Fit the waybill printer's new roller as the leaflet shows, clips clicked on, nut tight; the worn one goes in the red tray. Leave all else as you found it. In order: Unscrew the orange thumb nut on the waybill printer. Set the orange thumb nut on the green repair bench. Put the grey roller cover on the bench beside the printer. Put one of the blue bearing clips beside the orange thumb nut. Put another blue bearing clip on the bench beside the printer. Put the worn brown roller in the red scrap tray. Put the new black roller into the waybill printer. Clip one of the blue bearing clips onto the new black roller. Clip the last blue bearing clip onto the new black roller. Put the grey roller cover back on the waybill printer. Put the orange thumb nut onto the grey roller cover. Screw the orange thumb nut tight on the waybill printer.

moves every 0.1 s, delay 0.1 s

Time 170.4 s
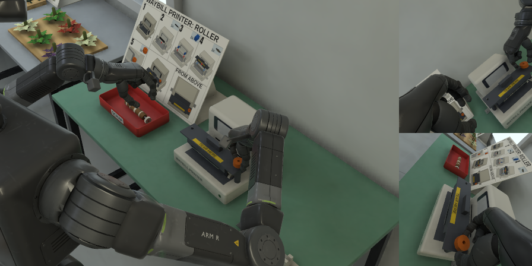C542 R529732486501600499442501582015t515527624i515569625m507543574r490540565l479539559e529697397 L466702515534594507416534458030t514476624i524431625m506431625r490460566l478461560e361706503

R499498499501491501500t500505499i501493499m499500499r500501500l500500499
R499498499500526500500t501514496i502486496m500500497r500500497l500500497
R499499498500550500500t502519494i503481494
R499499498500558500500m500500497r500500497
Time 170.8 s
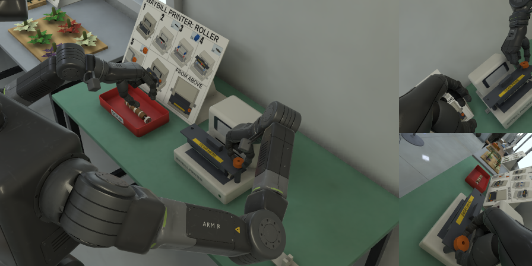C542 R529731486501600499445501583011t514529624i516566625m506543572r490540564l479539558e529699392 L466702515534594507416534458030t514476624i524431625m506431625r490460566l478461560e361706503

R499498499501558500500m500500497r500500497l501501498e489519480
R499498500500558500500m500500497l501501498
R499498500500558500500i501482494m500500497r500500497l501501498
R499499500500560500500t504517495m500500497r500501497l500500498
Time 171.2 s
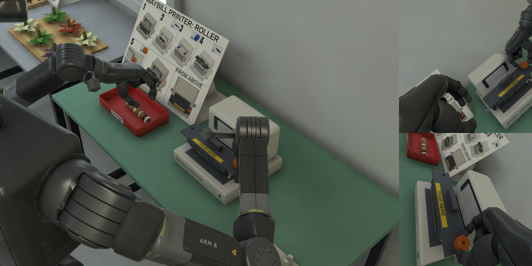C542 R529732486500600499520501598010t514530623i517566625m507543568r490540561l479540555e524707388 L466702515534594507416534458030t514476624i524431625m506431625r490460566l478461560e361706503

R499499500500562499500
R499498500500561499500m500500497r500501497l500500498
R499498500500556499500t501510497i501489497m500500499r500500499
R499498500500542499500t500502500i501498500m500500501r500500501l500500501
